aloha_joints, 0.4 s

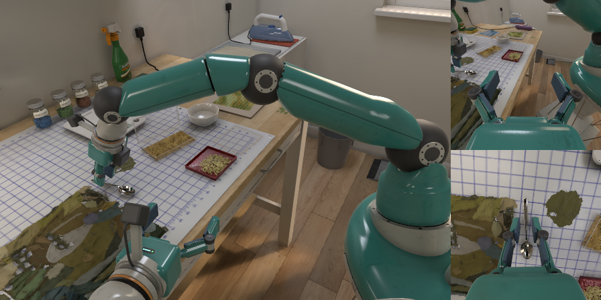R joints 10 55 46 -36 56 -142, 711 -401 37, 33 -25 -91, -60 -80 0, 22. L joints -13 70 45 57 95 70, 531 -131 143, -49 -85 -18, -87 50 0, 96. Torso joints 529. Camera 523 221 527, -14 -79 -60, -98 21 -4
[-0.228, 1.219, 0.792, 0.990, 1.656, 1.214, 1.00, 0.174, 0.956, 0.796, -0.620, 0.983, -2.487, 0.23, 0.529]

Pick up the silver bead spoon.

[-0.228, 1.219, 0.791, 0.990, 1.657, 1.214, 1.00, 0.187, 0.992, 0.775, -0.623, 0.960, -2.487, 0.23, 0.529]
